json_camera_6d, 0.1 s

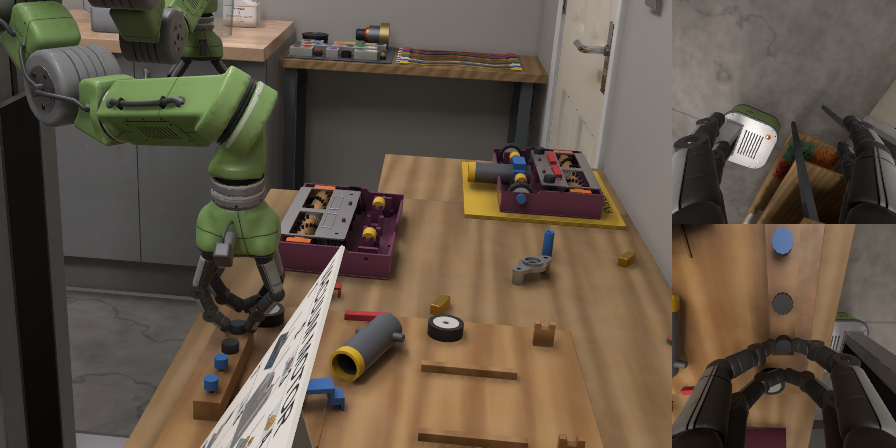R -112 105 1076, -3 89 46, -100 -7 6, 13, tips 18 -15 146, 18 15 146, -18 5 141, -18 -5 141. L -286 -260 1927, -4 94 35, 96 -7 29, 126, tips 18 74 147, 18 -74 147, -18 -74 147, -18 74 147. Base. Camera 524, 4 -94 -35
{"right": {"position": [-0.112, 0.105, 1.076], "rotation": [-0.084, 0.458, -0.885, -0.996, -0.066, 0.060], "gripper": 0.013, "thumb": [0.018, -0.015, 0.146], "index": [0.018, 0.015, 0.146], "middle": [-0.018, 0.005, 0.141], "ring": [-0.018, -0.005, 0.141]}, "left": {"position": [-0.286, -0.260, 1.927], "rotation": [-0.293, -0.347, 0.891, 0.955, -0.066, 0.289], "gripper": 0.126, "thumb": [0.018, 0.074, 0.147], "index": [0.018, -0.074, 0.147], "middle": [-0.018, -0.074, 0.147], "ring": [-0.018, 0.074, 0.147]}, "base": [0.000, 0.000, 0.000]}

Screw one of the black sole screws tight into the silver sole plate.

{"right": {"position": [-0.111, 0.085, 1.069], "rotation": [-0.084, 0.458, -0.885, -0.996, -0.066, 0.060], "gripper": 0.000, "thumb": [0.018, 0.017, 0.127], "index": [0.018, -0.027, 0.117], "middle": [-0.018, -0.024, 0.120], "ring": [-0.018, 0.024, 0.120]}, "left": {"position": [-0.286, -0.260, 1.927], "rotation": [-0.293, -0.347, 0.891, 0.955, -0.065, 0.289], "gripper": 0.126, "thumb": [0.018, 0.074, 0.147], "index": [0.018, -0.074, 0.147], "middle": [-0.018, -0.074, 0.147], "ring": [-0.018, 0.074, 0.147]}, "base": [0.000, 0.000, 0.000]}
